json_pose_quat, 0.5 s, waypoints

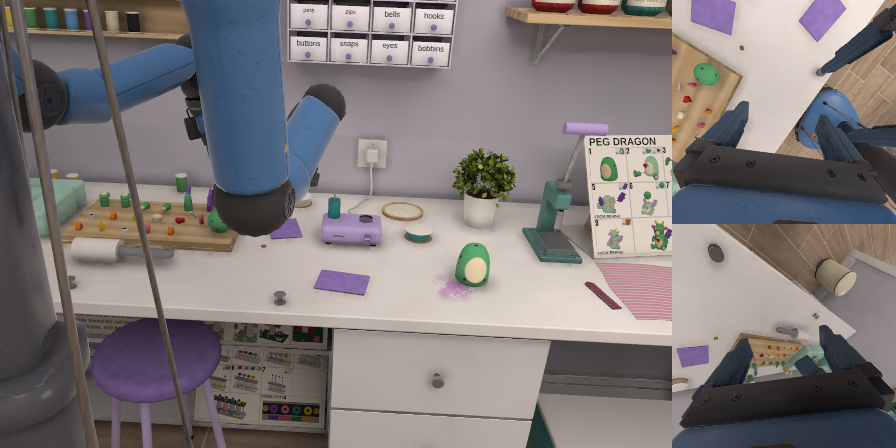R 461 -224 227, 17 57 -80, -62 69 36, 94. L 535 -169 250, 3 -17 -98, -98 -21 0, 94. Base. Camera -527 -243 626, 90 -13 -42, -13 -99 4
{"right": {"position": [0.461, -0.224, 0.227], "rotation": [0.180, -0.294, 0.902, 0.260], "gripper": 0.094}, "left": {"position": [0.535, -0.169, 0.250], "rotation": [0.055, 0.775, -0.626, 0.067], "gripper": 0.094}, "base": [0.000, 0.000, 0.000]}

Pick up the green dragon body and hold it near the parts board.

{"left": {"position": [0.535, -0.168, 0.250], "rotation": [0.054, 0.774, -0.627, 0.067]}, "base": [0.010, -0.023, -0.027]}
